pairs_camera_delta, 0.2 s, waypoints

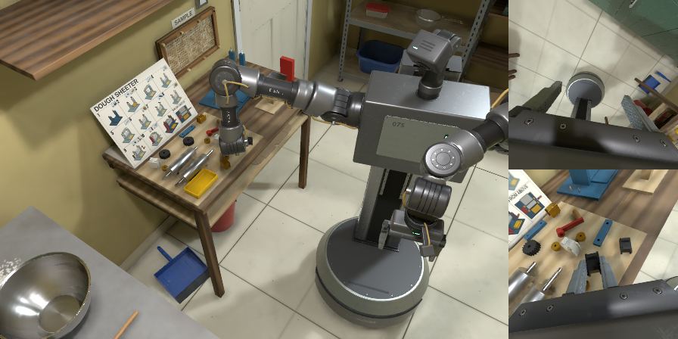R -91 -113 1666, -10 -8 99, 98 -16 9, 24. L 380 200 998, 5 68 73, -94 -21 26, 110. Base. Camera 1213, -5 -68 -73

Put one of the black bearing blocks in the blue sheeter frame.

R: position x=+10 y=-11 z=-48 rotation rx=+0.2 ry=+0.3 rz=+0.0 grip=-24 | L: position x=+0 y=+0 z=+0 | base forward=+0 left=+0 turn_left=+0.0
